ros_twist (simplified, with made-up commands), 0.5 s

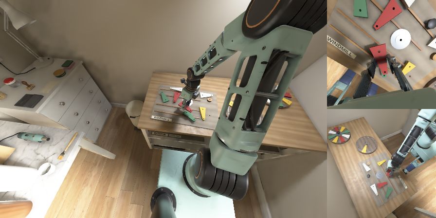R 443 52 872, 1 0 -100, 79 -61 0, 38. Base. Camera -11 145 1507, 53 8 -84, 14 -99 0

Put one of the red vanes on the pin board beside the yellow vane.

twist: {linear: {x: 0.025, y: -0.273, z: 0.001}, angular: {x: 0.00, y: 0.00, z: 0.52}}
gripper: {position: 0.031}
cmd_vel: {linear: {x: 0.000, y: 0.000}, angular: {z: 0.000}}
